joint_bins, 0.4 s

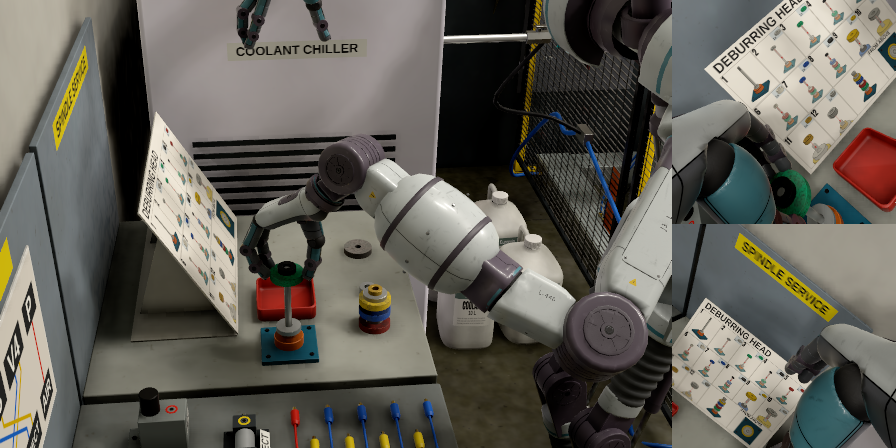R joints -9 138 28 117 94 -45 61, 651 -240 455, 0 0 -100, 100 0 0, 119, tips 21 -14 152, 30 130 154, 6 130 155. L joints 58 33 -40 106 45 -81 18, 725 100 170, 0 -1 -100, -88 48 -1, 50, tips 22 -21 153, 30 -92 155, 5 -92 155. Torso joints 536. Camera 960 1407 1033, -21 -84 -51, -97 24 0

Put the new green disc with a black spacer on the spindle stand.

128 128 128 128 128 128 128 255 128 128 128 128 128 128 128 128 128 118 128 125 124 121 140 125 76 128 128 128 128 128 128 128 128 128 128
